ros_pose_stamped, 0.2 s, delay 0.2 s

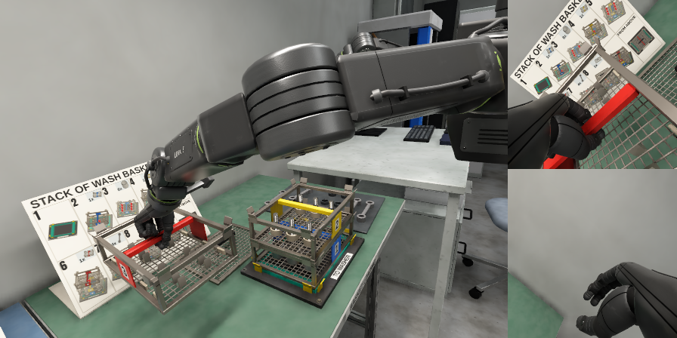R 562 -279 431, 38 0 -93, 93 0 38, 21, tips 12 23 105, 20 56 106, 5 56 106, -8 34 56, -18 33 50. L 586 429 175, -8 7 -99, -100 2 8, 0, tips 13 -40 102, 20 -42 104, 4 -37 101, -8 -35 50, -18 -34 44. Base. Camera 97 729 502, 58 -75 -31, -80 -59 -8
right_pose: {position: {x: 0.5617, y: -0.2789, z: 0.4308}, orientation: {x: 0.694, y: 0.694, z: 0.136, w: 0.134}}
right_gripper: {position: 0.0208}
right_thumb: {thumb_x: 0.0124, thumb_y: 0.0226, thumb_z: 0.1047}
right_index: {index_x: 0.0195, index_y: 0.0556, index_z: 0.1058}
right_middle: {middle_x: 0.0054, middle_y: 0.0563, middle_z: 0.1056}
right_ring: {ring_x: -0.0080, ring_y: 0.0340, ring_z: 0.0555}
right_little: {little_x: -0.0180, little_y: 0.0331, little_z: 0.0499}
left_pose: {position: {x: 0.5861, y: 0.4290, z: 0.1752}, orientation: {x: 0.698, y: -0.715, z: -0.052, w: 0.003}}
left_gripper: {position: 0.0000}
left_thumb: {thumb_x: 0.0133, thumb_y: -0.0398, thumb_z: 0.1018}
left_index: {index_x: 0.0202, index_y: -0.0424, index_z: 0.1042}
left_middle: {middle_x: 0.0044, middle_y: -0.0368, middle_z: 0.1009}
left_ring: {ring_x: -0.0085, ring_y: -0.0350, ring_z: 0.0496}
left_little: {little_x: -0.0179, little_y: -0.0337, little_z: 0.0443}
base: {forward: 0.0000, left: 0.0000, turn_left: 0.000}

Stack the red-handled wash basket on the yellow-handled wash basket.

right_pose: {position: {x: 0.5614, y: -0.2793, z: 0.4307}, orientation: {x: 0.694, y: 0.694, z: 0.137, w: 0.134}}
right_gripper: {position: 0.0205}
right_thumb: {thumb_x: 0.0125, thumb_y: 0.0227, thumb_z: 0.1047}
right_index: {index_x: 0.0195, index_y: 0.0558, index_z: 0.1058}
right_middle: {middle_x: 0.0054, middle_y: 0.0564, middle_z: 0.1055}
right_ring: {ring_x: -0.0081, ring_y: 0.0340, ring_z: 0.0551}
right_little: {little_x: -0.0179, little_y: 0.0331, little_z: 0.0499}
left_pose: {position: {x: 0.5605, y: 0.3677, z: 0.2490}, orientation: {x: 0.565, y: -0.823, z: -0.051, w: -0.010}}
left_thumb: {thumb_x: 0.0183, thumb_y: -0.0728, thumb_z: 0.0778}
left_index: {index_x: 0.0136, index_y: -0.0222, index_z: 0.0922}
left_middle: {middle_x: 0.0034, middle_y: -0.0238, middle_z: 0.0909}
left_ring: {ring_x: -0.0084, ring_y: -0.0365, ring_z: 0.0470}
left_little: {little_x: -0.0179, little_y: -0.0347, little_z: 0.0432}
base: {forward: 0.0001, left: 0.0000, turn_left: 0.000}
